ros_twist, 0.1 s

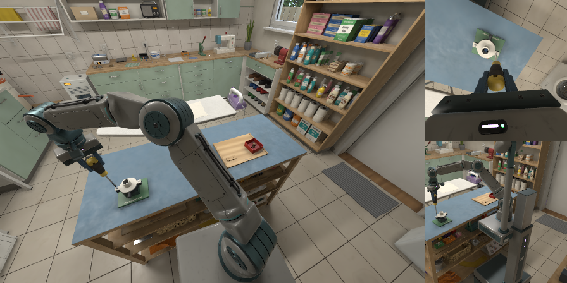R 454 457 261, 4 2 -100, -53 85 0, 31. Base. Head -18 44. Camera 2 126 709, 68 -22 -70, -30 -95 0

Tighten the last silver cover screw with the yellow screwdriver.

twist: {linear: {x: -0.006, y: 0.007, z: -0.004}, angular: {x: 0.00, y: -0.02, z: 2.06}}
gripper: {position: 0.022}
cmd_vel: {linear: {x: 0.000, y: 0.000}, angular: {z: 0.00}}
head: {pan: 0.00, tilt: 0.00}
